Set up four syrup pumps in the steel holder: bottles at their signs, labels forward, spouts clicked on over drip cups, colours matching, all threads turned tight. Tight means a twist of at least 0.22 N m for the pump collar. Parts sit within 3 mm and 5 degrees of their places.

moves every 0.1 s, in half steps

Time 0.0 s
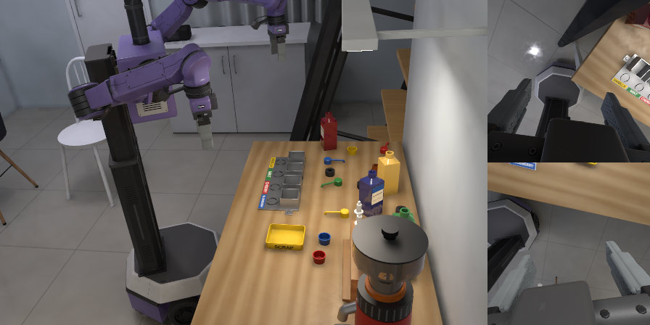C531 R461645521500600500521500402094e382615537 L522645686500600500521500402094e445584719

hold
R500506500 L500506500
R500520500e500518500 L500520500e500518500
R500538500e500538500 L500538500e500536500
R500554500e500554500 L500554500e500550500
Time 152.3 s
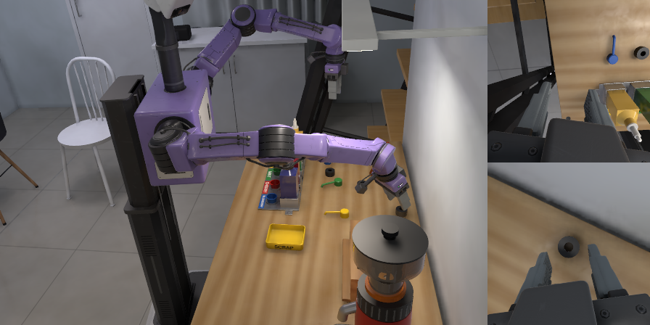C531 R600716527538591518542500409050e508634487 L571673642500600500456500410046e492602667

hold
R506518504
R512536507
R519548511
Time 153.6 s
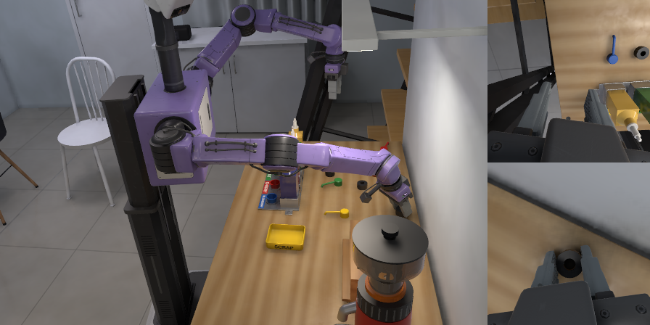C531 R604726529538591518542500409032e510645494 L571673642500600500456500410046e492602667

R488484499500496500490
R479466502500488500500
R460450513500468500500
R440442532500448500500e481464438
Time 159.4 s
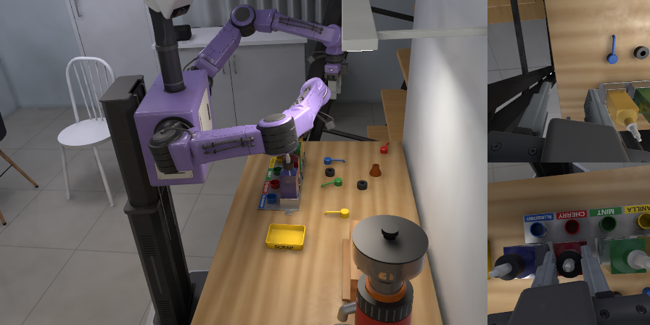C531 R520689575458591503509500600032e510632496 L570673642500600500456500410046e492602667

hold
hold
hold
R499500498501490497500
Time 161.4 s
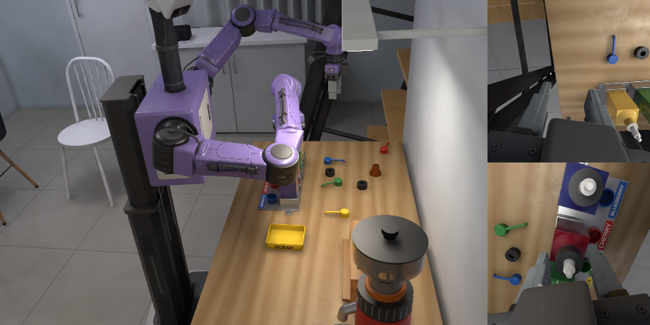C531 R522690574501600494404499472050e510655497 L571673642500600500456500410046e492602667

R501502502513422505500
R500502500511444504500
hold
R498500501503486501500
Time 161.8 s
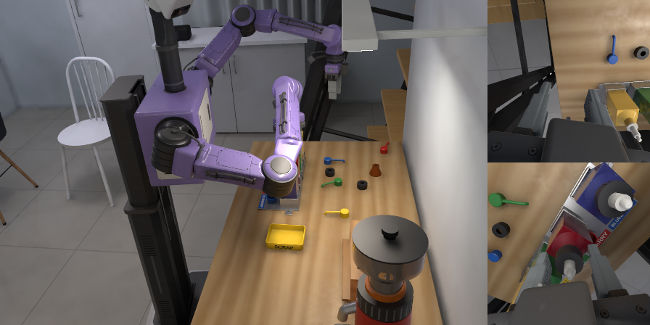C531 R522690574500600500416500446050e508663496 L571673642500600500456500410046e492602667

hold
R500500500
hold
R500500500500500500460
R500500500500500500460
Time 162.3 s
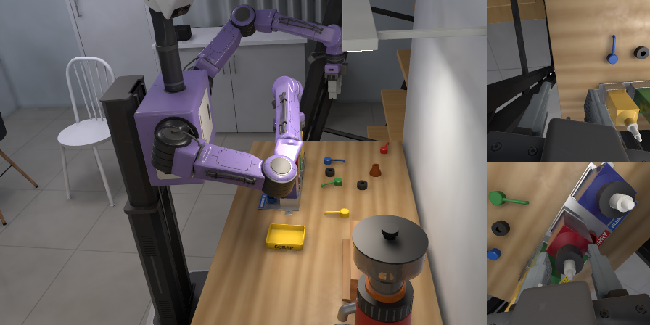C531 R522690575500600500417500444041e508663496 L571673642500600500456500410046e492602667

R500500500500500500460
R500500500500500500490
R500500500500508500490
R500500500500544500490e503488496
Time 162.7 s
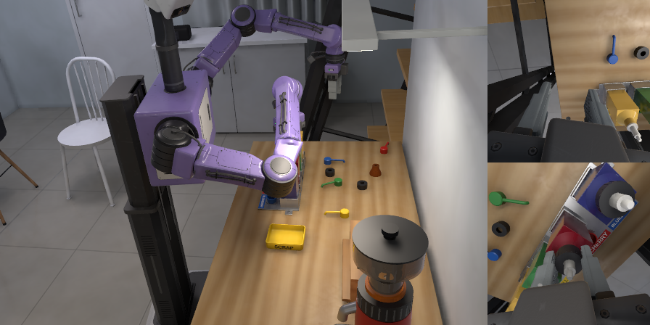C531 R522690575500600500416500446033e508663497 L571673642500600500456500410046e492602667

R500502500500586500500
R500502500500620500500e507458483
R499504498500636500500
R497504499500640500500e506450486
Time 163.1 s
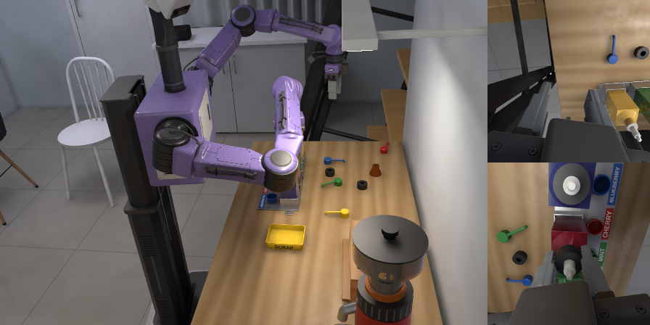C531 R522690575500600500400500506033e509658494 L571673642500600500456500410046e492602667

R497504499500642500500
R497504499500642500500e505444491
R500504500500644500500
R500504500501644502500e502446495
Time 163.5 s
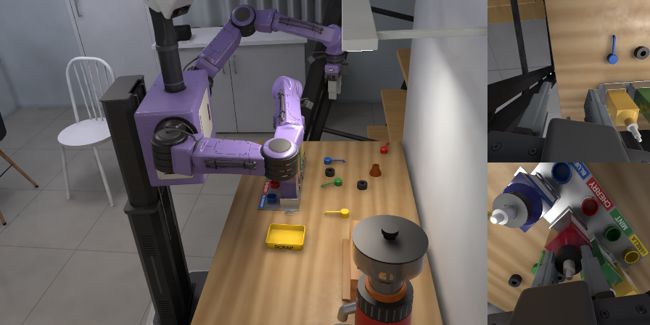C531 R522691575501600500434500575033e510648492 L571673642500600500456500410046e492602667

R500504500501644502500
R498504501501644502500e498446496
R498504501500644500500e497446499
R497504499500644500500
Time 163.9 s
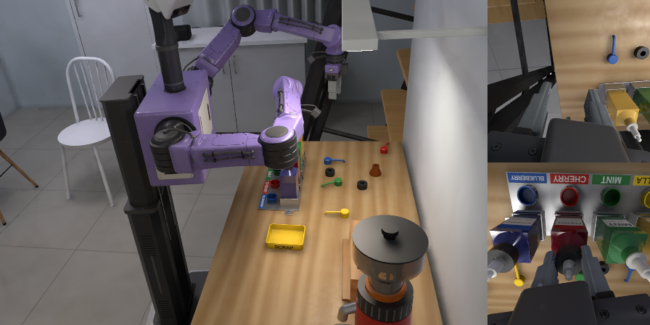C531 R522691575500600500508500600033e509639492 L571673642500600500456500410046e492602667

R497504499500642500500e495446503
R498504501500642500500
R498504501500644500500e492446506
R498504501500644500500
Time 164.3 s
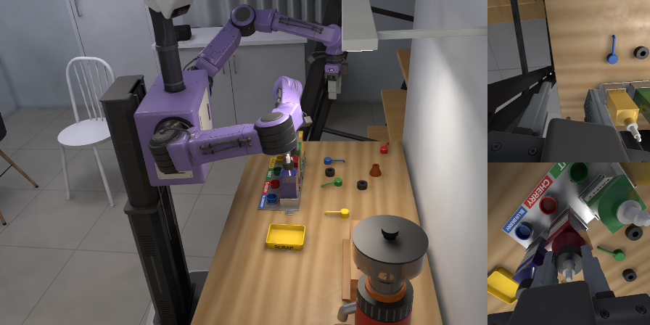C531 R522691574500600500577500564033e508629492 L571673642500600500456500410046e492602667

R498504501500644500500e488446508
R498504501500644500500
R498504501500644500500e485444514
R498504501500642500500
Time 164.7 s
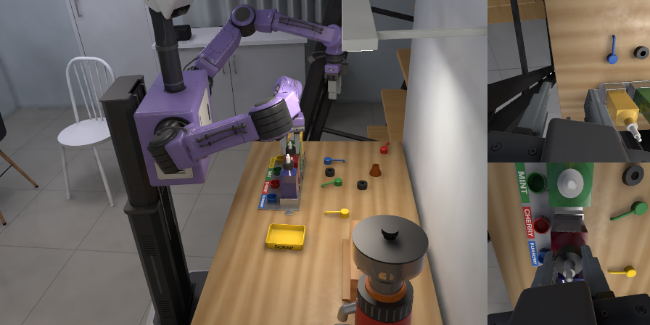C531 R522691574500600500600500490033e506620494 L571673642500600500456500410046e492602667

R500504500500642500500e482446518
R500504500500642500500
R500504500500644500500e476444525
R498504501500644500500
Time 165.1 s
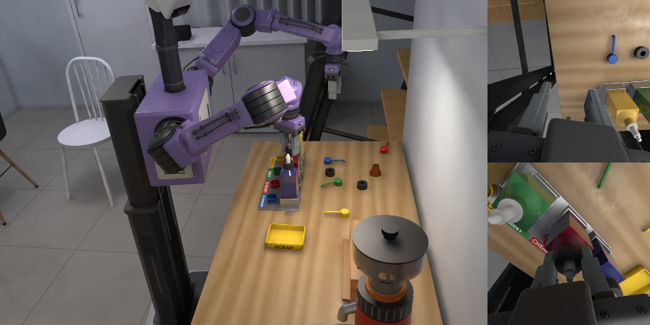C531 R522691574500600500571500429033e503611497 L571673642500600500456500410046e492602667

R498504501500644500500e473444531
R498504501500644500500
R498504501500644500500e467446538
R498504501500644500500
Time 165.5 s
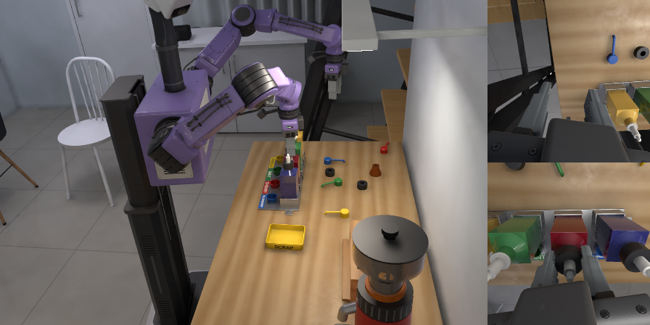C531 R522691575500600500488500401033e498601502 L571673642500600500456500410046e492602667

R498504501500642500500e462450545
R498504501500642500500
R498504501500644500500e456454552
R498504501498644501500
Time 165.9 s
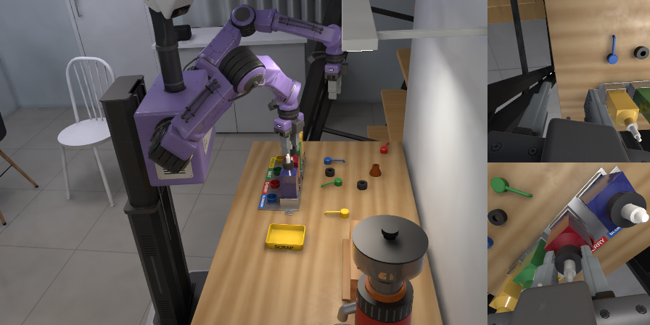C531 R522691575500600500428500431033e491593509 L571673642500600500456500410046e492602667

R497504499498644501500e442456573
R498504501500642500500
R498504501500636500500
R498504501500600500500
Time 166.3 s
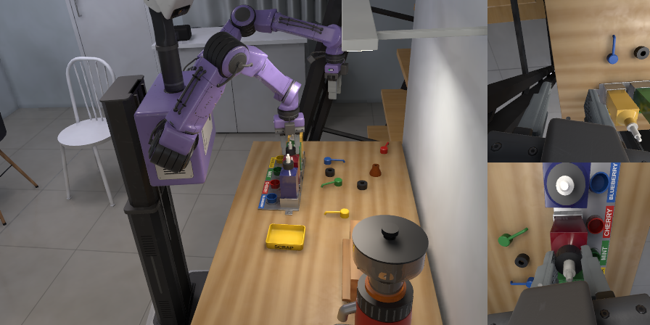C531 R522691575500600500401500511033e482586520 L571673642500600500456500410046e492602667

hold
hold
hold
hold
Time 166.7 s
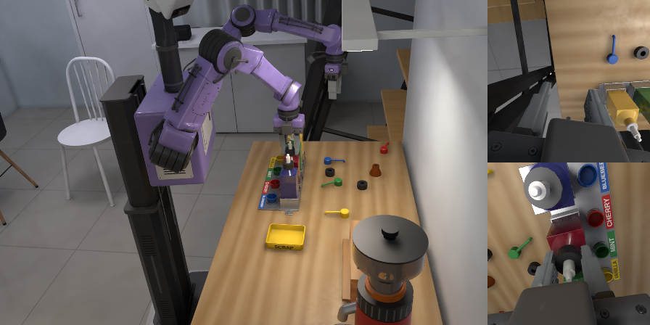C531 R522691575500600500404500527033e479585524 L571673642500600500456500410046e492602667

hold
R497504499500498500517
hold
hold
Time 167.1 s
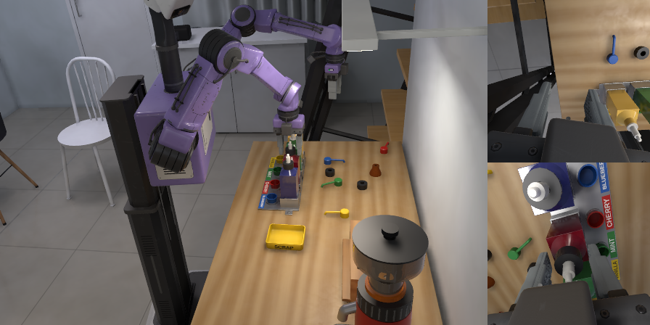C531 R522692574500600500404500527050e479585524 L571673642500600500456500410046e492602667

hold
R500500500500476500500
R500498500500432500500
R500498500500392500500e542520453
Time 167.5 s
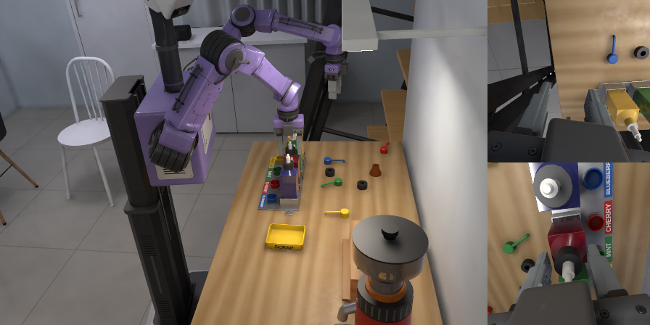C531 R522692574500600500400500508050e480586523 L571673643500600500456500410046e492602667

R500498500500366500500
R500498500500356500500e554534438
R500498500500354500500
R500498500500354500500e552546442
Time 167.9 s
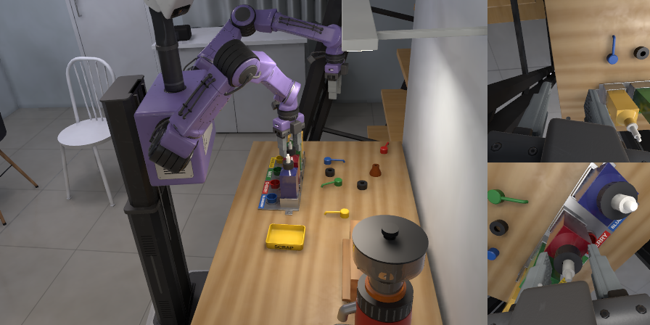C531 R522691575500600500424500435050e488590513 L571673642500600500456500410046e492602667

R502498499500354500500
R502500499500352500500e547554446
R502500499500352500500
R500500500500352500500e543560455
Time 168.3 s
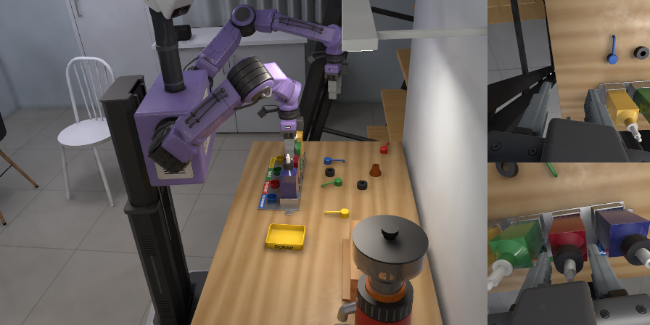C531 R522691575500600500486500401050e495598505 L571673642500600500456500410046e492602667

R500500500500354500500
R500500500500354500500e537564462
R500500500500354500500
R502500499500352500500e530564470
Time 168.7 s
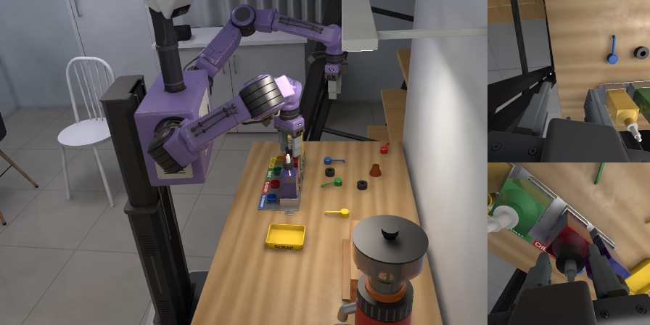C531 R522691575500600500562500422050e501608498 L571673642500600500456500410046e492602667

R502500499500352500500
R499500498500352500500e524564475
R500500500500352500500
R500502500500352500500e520566481
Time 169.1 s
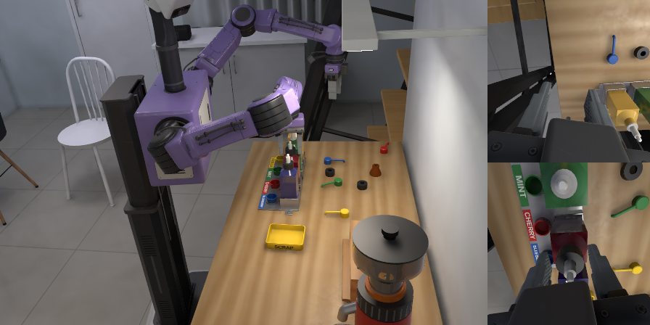C531 R522691575499600500600501503050e505618494 L571673642500600500456500410046e492602667

R500502500500354500500
R500500500502354499500e515566486
R500500500502352499500
R500500500500352500500e512564492
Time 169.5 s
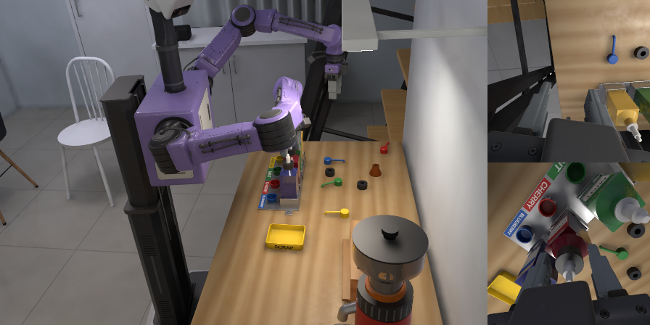C531 R522691575500600500574500568050e508628492 L571673642500600500456500410046e492602667

R499500498500352500500
R500500500500352500500e508560498
R500500500500352500500e506564499
R500500500500352500500
